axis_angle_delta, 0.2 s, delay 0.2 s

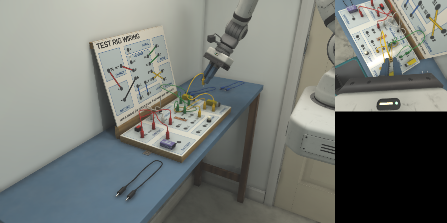R 533 -91 979, 35 39 -85, 89 -42 18, 10. Base. Camera 91 908 1346, 48 -77 -43, -85 -53 0

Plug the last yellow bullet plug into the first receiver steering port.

position: 1.1 4.9 -3.1; rotation: 0.84 0.37 0.39 12.5; gripper: 0.0
base: 0.0 0.0 0.0
